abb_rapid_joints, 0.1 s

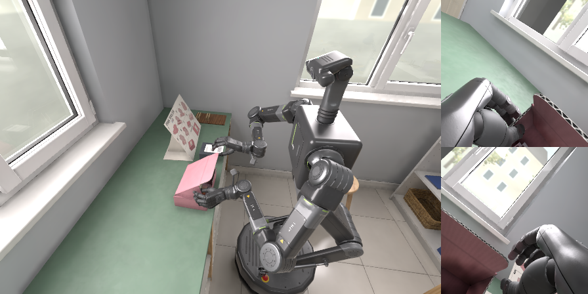R joints 55 43 -96 135 -43 -93 89, 432 -111 938, 80 -2 -59, 59 6 80, 29, tips 15 25 125, 21 69 125, 4 69 125, -12 69 122, -28 71 109. L joints 25 28 -64 112 -47 -84 158, 491 111 860, 89 -35 -30, -39 -91 -10, 0, tips 14 -37 124, 20 -52 126, 4 -51 124, -12 -51 121, -28 -50 109. Torso joints 276. Base. Camera 320 717 1611, 9 -79 -61, -99 -13 3
T_ROB_R: MoveAbsJ [54.8,42.5,-96.2,134.8,-43.0,-93.4,88.7], vmax, fine, tool0;
T_ROB_R: g_MoveTo 28.7;
T_ROB_R: Set_thumb [15.4,25.1,124.5];
T_ROB_R: Set_index [21.2,68.9,125.1];
T_ROB_R: Set_middle [3.8,68.7,125.1];
T_ROB_R: Set_ring [-12.1,68.7,121.6];
T_ROB_R: Set_little [-27.5,70.9,109.3];
T_ROB_L: MoveAbsJ [25.1,28.0,-64.3,112.3,-46.8,-84.1,157.7], vmax, fine, tool0;
T_ROB_L: g_MoveTo 0.0;
T_ROB_L: Set_thumb [14.4,-37.0,123.9];
T_ROB_L: Set_index [20.4,-52.2,125.7];
T_ROB_L: Set_middle [3.9,-51.3,123.6];
T_ROB_L: Set_ring [-12.5,-50.8,121.0];
T_ROB_L: Set_little [-27.5,-50.1,109.1];
Set_torso [276.3];
Set_base [0.0,0.0,0.0];

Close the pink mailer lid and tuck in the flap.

T_ROB_R: MoveAbsJ [54.5,34.0,-96.5,131.4,-43.8,-98.3,85.7], vmax, fine, tool0;
T_ROB_R: g_MoveTo 19.9;
T_ROB_R: Set_thumb [15.4,29.7,124.5];
T_ROB_R: Set_index [21.2,65.0,125.1];
T_ROB_R: Set_middle [3.8,63.7,125.1];
T_ROB_R: Set_ring [-12.1,63.7,121.7];
T_ROB_R: Set_little [-27.5,65.8,109.3];
T_ROB_L: MoveAbsJ [25.2,28.2,-64.4,112.5,-46.7,-83.9,157.5], vmax, fine, tool0;
T_ROB_L: Set_thumb [11.5,-48.7,119.8];
T_ROB_L: Set_index [19.7,-38.7,119.9];
T_ROB_L: Set_middle [3.9,-50.9,123.4];
T_ROB_L: Set_ring [-12.5,-51.6,121.0];
T_ROB_L: Set_little [-27.6,-50.1,109.1];
Set_torso [275.4];
Set_base [0.0,-0.1,0.0];
